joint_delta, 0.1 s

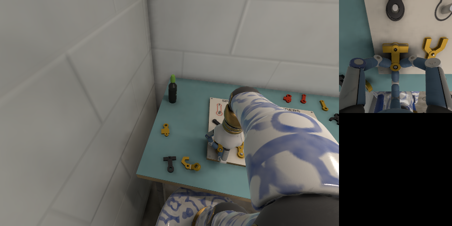R joints 33 -19 20 137 7 61 115, 292 -36 999, 0 0 -100, -67 -74 0, 21, tips 0 -19 132, 16 10 132, -15 8 132. Torso joints 486. Base. Camera 19 151 1509, 67 0 -74, -1 -100 0

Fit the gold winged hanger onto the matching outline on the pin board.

R500482492467500551496506t500496500i503502500m497502500 B500500500
